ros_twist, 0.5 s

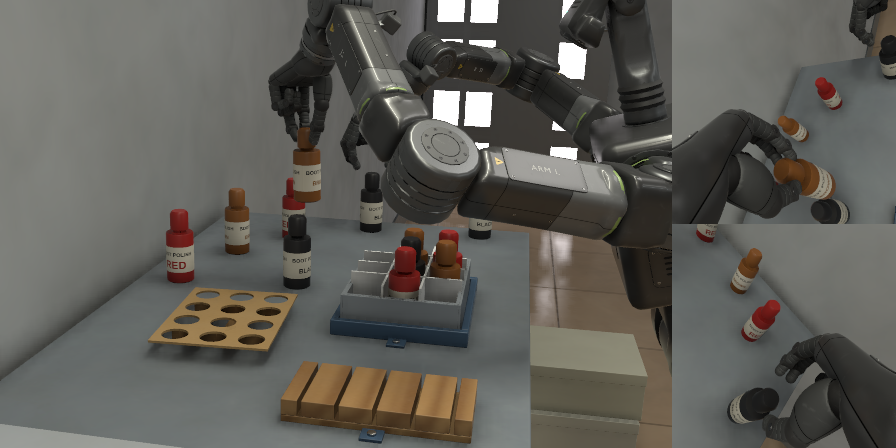R 540 -208 933, 0 0 -100, 97 25 0, 45, tips 15 17 125, 24 76 126, 6 76 126, -10 40 66, -21 39 60. L 591 98 1030, 1 0 -100, -70 71 0, 19, tips 15 -28 124, 24 -62 125, 6 -63 125, -10 -41 59, -21 -41 53. Base. Camera 282 1369 1243, 19 -95 -26, -98 -21 2

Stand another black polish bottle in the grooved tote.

right_twist: {linear: {x: 0.000, y: 0.002, z: 0.000}, angular: {x: 0.00, y: 0.00, z: 0.00}}
right_gripper: {position: 0.044}
right_thumb: {thumb_x: 0.000, thumb_y: 0.000, thumb_z: 0.000}
right_index: {index_x: 0.000, index_y: 0.000, index_z: 0.000}
right_middle: {middle_x: 0.000, middle_y: 0.000, middle_z: 0.000}
right_ring: {ring_x: 0.000, ring_y: 0.000, ring_z: 0.000}
right_little: {little_x: 0.000, little_y: 0.000, little_z: 0.000}
left_twist: {linear: {x: -0.165, y: 0.233, z: -0.002}, angular: {x: 0.00, y: 0.00, z: 0.00}}
left_gripper: {position: 0.004}
left_thumb: {thumb_x: 0.000, thumb_y: 0.000, thumb_z: 0.000}
left_index: {index_x: 0.000, index_y: 0.000, index_z: 0.000}
left_middle: {middle_x: 0.000, middle_y: 0.000, middle_z: 0.000}
left_ring: {ring_x: -0.001, ring_y: -0.002, ring_z: -0.003}
left_little: {little_x: -0.001, little_y: -0.003, little_z: -0.006}
cmd_vel: {linear: {x: 0.000, y: 0.000}, angular: {z: 0.000}}
